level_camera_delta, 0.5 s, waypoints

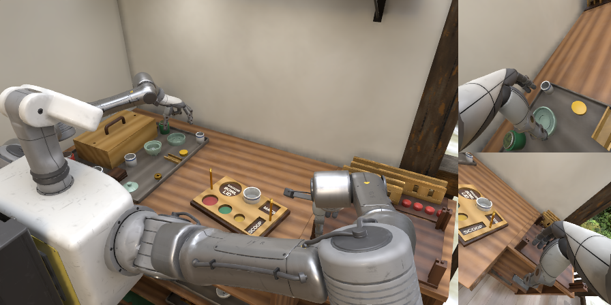R 229 690 667, 0 100 0, 41 0 91, 70, tips 12 8 134, 25 94 136, 6 94 135, -11 94 131. L -228 760 1310, 2 100 0, -85 2 -52, 94, tips 10 4 134, 26 -106 136, 7 -106 135, -11 -43 71. Base. Camera 866, -1 57 82, 100 2 0

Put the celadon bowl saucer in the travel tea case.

R500500500500500500501t500499500m500500500r500500500 L482546523500501500501t500500500i500501500m500500500r500499500 B500500500
